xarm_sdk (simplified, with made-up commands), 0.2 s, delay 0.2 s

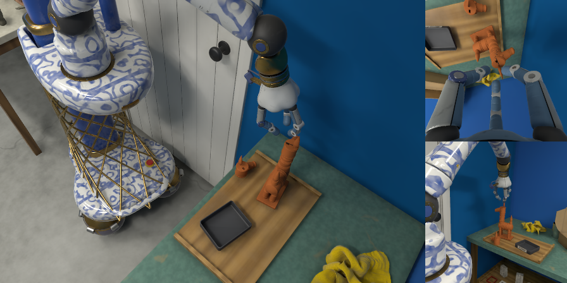R 633 244 273, 28 19 -94, 45 84 30, 24, tips 0 -21 147, 17 10 147, -18 10 147. Camera 899 -218 883, -44 39 -80, 62 78 4
arm.set_servo_cartesian([633.4, 244.2, 273.2, 162.2, 8.5, 149.1])
arm.set_gripper_position(146)
arm.move_thumb(0.0, -20.5, 146.9)
arm.move_index(17.5, 10.1, 146.7)
arm.move_middle(-17.5, 9.8, 146.6)

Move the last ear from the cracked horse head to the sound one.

arm.set_servo_cartesian([659.6, 258.9, 283.7, 165.5, 12.5, 165.5])
arm.set_gripper_position(148)
arm.move_thumb(0.0, -20.6, 146.9)
arm.move_index(17.6, 10.1, 146.7)
arm.move_middle(-16.8, 9.9, 146.6)
